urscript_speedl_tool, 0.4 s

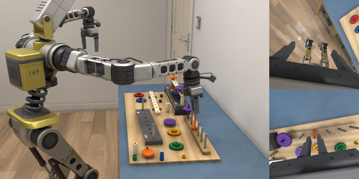R 255 486 1121, 17 99 2, 12 0 -99, 18. L -267 320 1671, 0 100 0, 70 0 -71, 110. Base. Camera 610, 0 33 94, 100 1 0

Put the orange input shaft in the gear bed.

speedl(in_tool([-0.013, 0.000, 0.074, 0.00, 0.00, 0.00]), a=5) # right
rq_move(213) # right
speedl(in_tool([0.000, 0.000, 0.000, 0.00, 0.00, 0.00]), a=5) # left
rq_move(0) # left
set_base([0.000, 0.000, 0.000])
